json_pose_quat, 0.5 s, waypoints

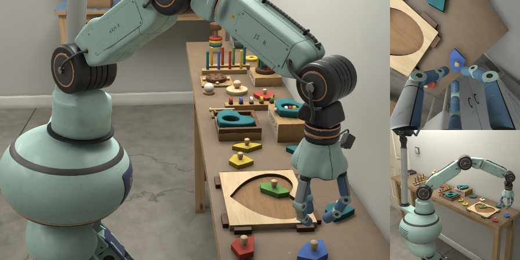R 427 -451 88, 0 1 -100, 18 -98 0, 27, tips 0 -22 147, 19 11 146, -18 11 147. Base. Camera 163 -1259 613, 6 92 -40, 100 -7 -1
{"arm": {"position": [0.427, -0.451, 0.088], "rotation": [0.002, -0.996, -0.092, -0.003], "gripper": 0.027, "thumb": [0.000, -0.022, 0.147], "index": [0.019, 0.011, 0.146], "middle": [-0.018, 0.011, 0.147]}, "base": [0.000, 0.000, 0.000]}

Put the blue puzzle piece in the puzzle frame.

{"arm": {"position": [0.427, -0.455, 0.085], "rotation": [0.002, -0.996, -0.085, -0.003], "index": [0.018, 0.011, 0.146], "middle": [-0.019, 0.011, 0.147]}}
